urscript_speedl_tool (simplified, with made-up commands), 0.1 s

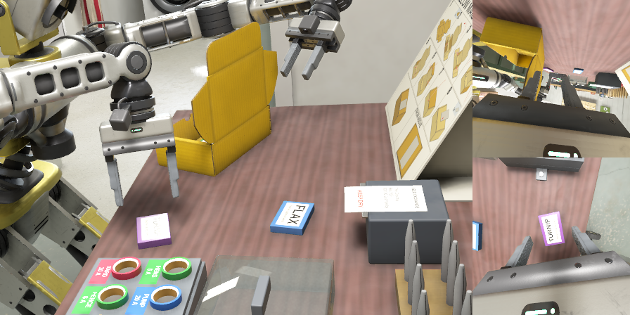R -188 484 926, 4 97 -23, -99 -1 -17, 78. L 85 427 1304, -49 58 -65, 80 0 -60, 42. Base. Camera 1377, -4 42 90, 100 9 0

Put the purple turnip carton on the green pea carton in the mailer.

right: speedl(in_tool([0.000, 0.001, 0.010, 0.00, 0.00, 0.00]), a=5)
right: rq_move(75)
left: speedl(in_tool([0.000, 0.000, 0.000, 0.00, 0.00, 0.00]), a=5)
left: rq_move(158)
set_base([0.000, 0.000, 0.00])
